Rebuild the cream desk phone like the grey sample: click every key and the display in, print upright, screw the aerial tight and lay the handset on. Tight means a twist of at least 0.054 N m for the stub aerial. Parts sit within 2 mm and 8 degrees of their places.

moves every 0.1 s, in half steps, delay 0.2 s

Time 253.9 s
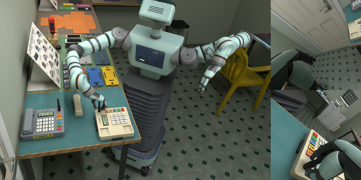C538 R476716484501600500598499521022t513522604i520557606m505557605e436669547 L601654471500600500556500583081t513510603i518411604m503410605e664620544

R501496502499390503500i500499500
R501494502500390504500
R501494502500388504500
R501496504500388504500
R500498504500388504500
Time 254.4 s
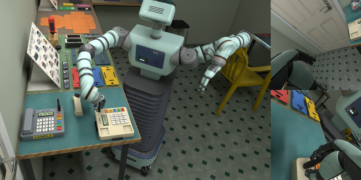C538 R476716484502600499539500592022t513522604i520556606m506557605e453658532 L601654471500600500556500583081t513510603i518411604m503410605e664620544

R498498505499386503500
R497496503499386503500t500504500i500494500m500496500
R497496503500388504500t500505500i500493500m500495500
R500496504499396503500i500493499m500495500
R500496504498416501500t500504500i500492499m499500500
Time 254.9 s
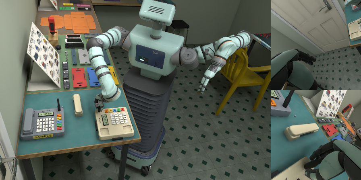C538 R477716484500600500429500570016t513525604i520552606m506554606e464643528 L601654471500600500556500583081t513510603i518411604m503410605e664620544

R499498503500440500500t500504500i499498499
R501498502500470500500t500504500
Rt499502500m500501500
Rt500503499i499494499m500497499
Rt500505498i499492498m500495498
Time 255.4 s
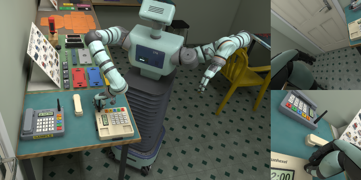C538 R477716484500600500404500529010t513529605i520550606m505554606e462637531 L601654471500600500556500583081t513510603i518411604m503410605e664620544

R499496503500508500500t501506498i499491498m500494498
R499496503500530500500t501507497
R499496503500556500500t501509497m500495498
R499498503500582500500t501510496i498493497m500495498
R499498503500598500500t502512496i498493497m500494497
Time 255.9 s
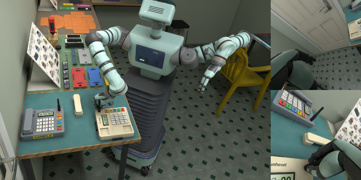C538 R477716484500600500411500545007t513530604i521547606m505552605e463638530 L601654471500600500556500583081t513510603i518411604m503410605e664620544

R498496501500604500500t503513495i498492497m500493497e503548490
R499496503500604500500m500492497
R497498503500604500500
R499496503497604499500m499491497
R499496503497604499500i497491497
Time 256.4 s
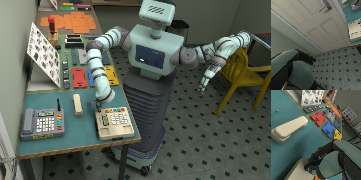C538 R476716484500600500485500599006t512531603i521547605m506553605e464649527 L601654471500600500556500583081t513510603i518411604m503410605e664620544

R497498503500604500500t502511497i497492497m499492497
R499498503500604500500t502512496i497491496m500492496
R499498503499606498500i498490496
R499498503499606498500t502513495
R499498503497604499500e429550575
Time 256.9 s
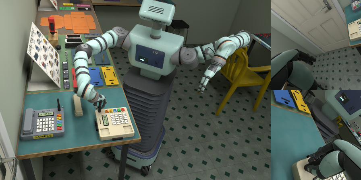C538 R476716485499600500582500557006t513531604i520547606m505552605e444663538 L601654471500600500556500583081t513510603i518411604m503410605e664620544

R499498503497604499500
R499496503497606499500
R499496503497606499500
R501498502497598499500t501509497i498495498m500494498
R501496504497580499500t501502500i500499500m500499500
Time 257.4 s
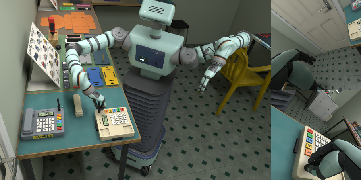C538 R476716485499600501591501460005t513531604i521546605m505552605e427672559 L601654471500600500556500583081t513510603i518411604m503410605e664620544

R501496504497548499500t500499500i500501500m500501500
R501496502497496499500t501499500i500501500m500501500
R501498502498448501500t501498499i500502499m500501499
R500498500500414500500t501498500i500503500m500502500
R500498500500394500500t500494500i500508500m500505500
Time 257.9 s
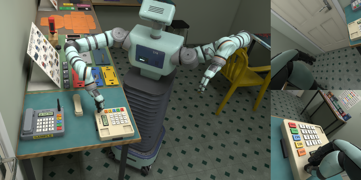C538 R476716485500600500581500442010t513529604i521548606m506554605e426672563 L601654471500600500556500583081t513510603i518411604m503410605e664620544

R503496501500388500500i499509500m500505500
R503496501500386500500i499506500m500502500
R503496501499386503500i499502500m500499500
R503496501499386503500m500497500
R503496501501386502500m500498500
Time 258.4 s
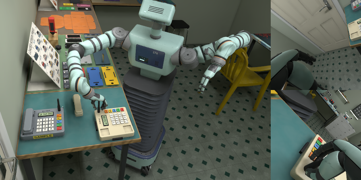C538 R476716484501600500595499532022t513523604i521557605m506559605e436668547 L601654471500600500556500583081t513510603i518411604m503410605e664620544

R501494502499388503500
R501494502500388504500
R501496504500386504500
R500496504500386504500
R498496505500386504500
